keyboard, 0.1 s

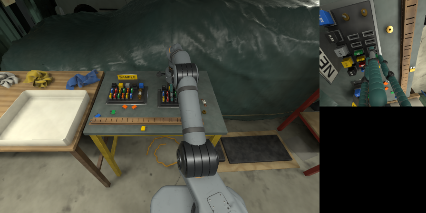R 89 683 688, 5 100 -1, 51 -3 -86, 34. Base. Head 0 49. Camera 755, 0 75 66, 100 0 0

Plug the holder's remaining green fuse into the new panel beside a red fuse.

> d1 f1 x9
